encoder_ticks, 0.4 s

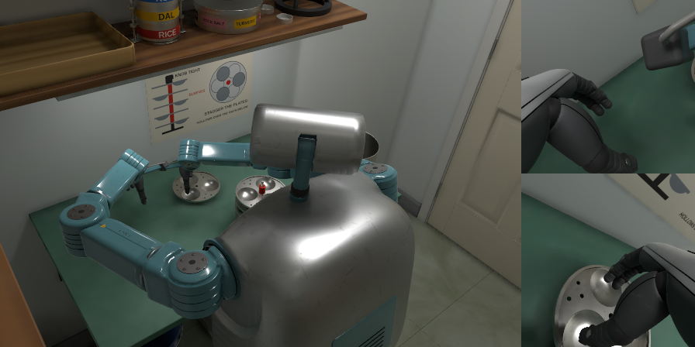R joints 82 0 -82 44 35 -75 82, 687 -84 38, 0 0 -100, 86 -51 0, 67, tips 15 6 124, 21 88 125, 4 89 125. L joints 91 24 -92 74 55 -55 65, 670 101 91, 0 -15 -99, -100 -2 0, 70, tips 15 -5 124, 21 -89 125, 4 -89 125. Torso joints 248. Base. Camera -385 503 1042, 60 -51 -62, -61 -79 6
2986,2052,1113,2549,2449,1200,2980,67,15,6,124,21,88,125,4,89,125,3087,2321,1002,2887,2676,1418,2790,70,15,-5,124,21,-89,125,4,-89,125,248,0,0,2048

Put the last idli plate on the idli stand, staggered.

2998,2060,1108,2566,2463,1188,2981,70,15,5,124,21,89,125,4,88,125,3087,2321,1002,2886,2676,1419,2790,70,15,-4,124,21,-90,125,4,-89,125,249,0,0,2048
